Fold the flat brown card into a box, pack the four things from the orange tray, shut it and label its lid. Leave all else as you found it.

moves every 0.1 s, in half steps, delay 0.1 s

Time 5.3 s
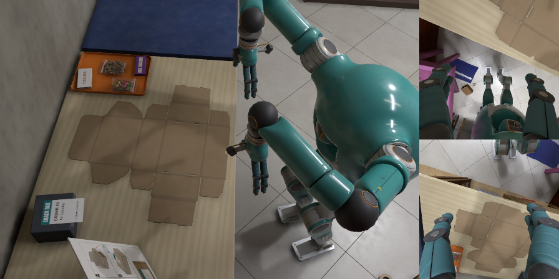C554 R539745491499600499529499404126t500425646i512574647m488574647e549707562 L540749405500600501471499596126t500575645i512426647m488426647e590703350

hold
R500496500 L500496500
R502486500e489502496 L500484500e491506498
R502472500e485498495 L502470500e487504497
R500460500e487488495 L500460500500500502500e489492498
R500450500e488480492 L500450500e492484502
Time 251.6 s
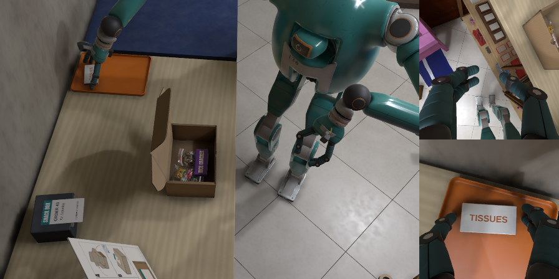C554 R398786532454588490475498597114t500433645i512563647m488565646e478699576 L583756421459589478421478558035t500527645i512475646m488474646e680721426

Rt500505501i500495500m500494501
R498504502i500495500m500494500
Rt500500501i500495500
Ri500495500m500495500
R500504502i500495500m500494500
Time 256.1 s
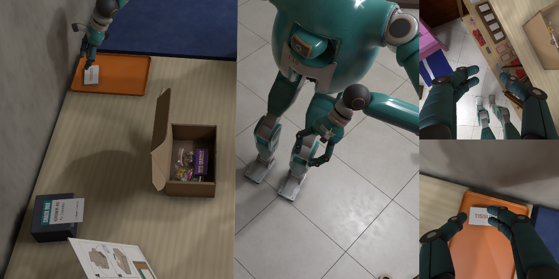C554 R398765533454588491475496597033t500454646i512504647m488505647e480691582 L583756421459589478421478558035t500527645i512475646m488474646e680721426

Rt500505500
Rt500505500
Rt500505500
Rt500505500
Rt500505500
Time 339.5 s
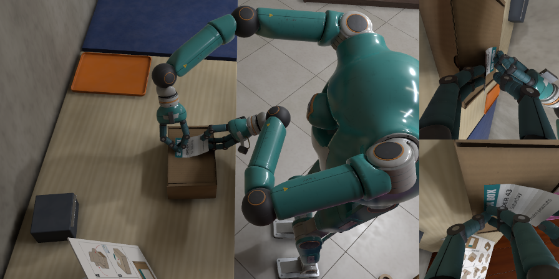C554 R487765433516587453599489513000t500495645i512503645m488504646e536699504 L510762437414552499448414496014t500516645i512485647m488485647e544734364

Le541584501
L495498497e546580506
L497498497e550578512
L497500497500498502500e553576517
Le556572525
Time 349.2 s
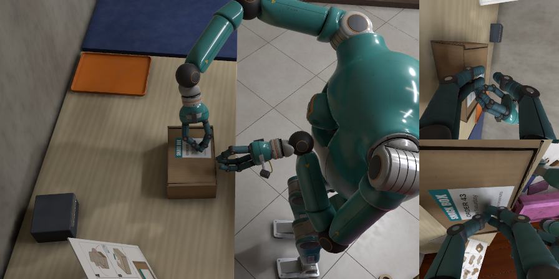C554 R504765435517587453598488513000t500495645i512503646m488504646e539692519 L521758416405531492469405495014t500516645i512484647m488485647e606785365

R491426592t500480501i500521501m500521501 L474484387497502523500t500517500i500483500m500483500
R494448614500500498500t500475500i500525500m500525500 L464488391497502523500i500487500e539462385
R491460627t500478500i500522500m500522500e541480575 L455492397498500521500e536458402
R491462627e543482568 L453494406500500518500e527458418
R490458625m500507500e542484561 L469496439499500513500
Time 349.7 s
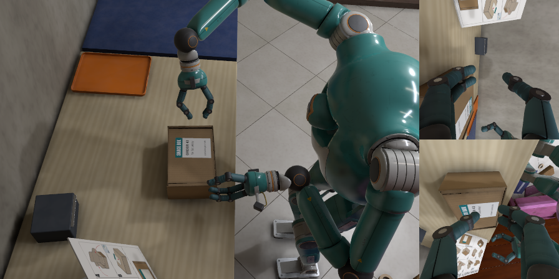C554 R501749464516587453599489513042t500469646i512529647m488529647e549685540 L511755386401512491488401497049t500533645i512467647m488468647e615775335

R492462624e540488553
R490460625500500498500
R490462617
R495480573
R499492525
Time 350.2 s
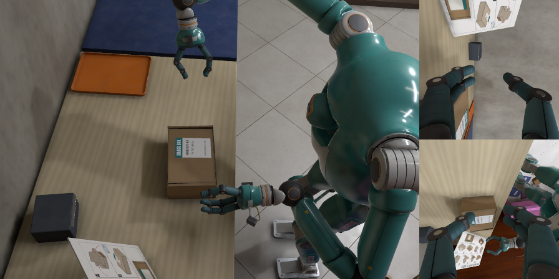C554 R499739496516586452599489513050t500466646i512533647m488533647e558683551 L509755380401508491492400497050t500534645i512467647m488467647e616774333

hold
hold
L500500500
hold
hold
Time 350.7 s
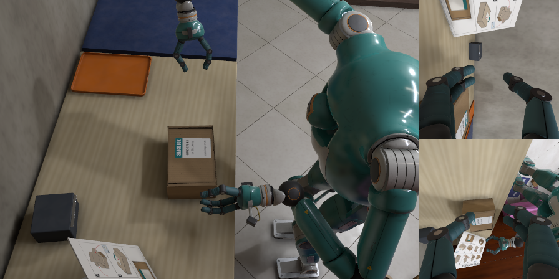C554 R499738497516587453598489513050t500466646i512533647m488533647e558683551 L509755380401508491492400497050t500534645i512467647m488467647e616774333

hold
hold
hold
hold
hold
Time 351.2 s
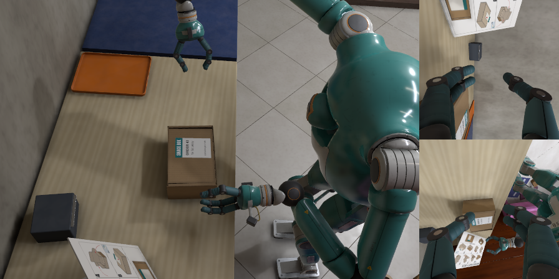C554 R499738497516587453598489513050t500466646i512533647m488533647e558683551 L509755380401508491492400497050t500534645i512467647m488467647e616774333

done
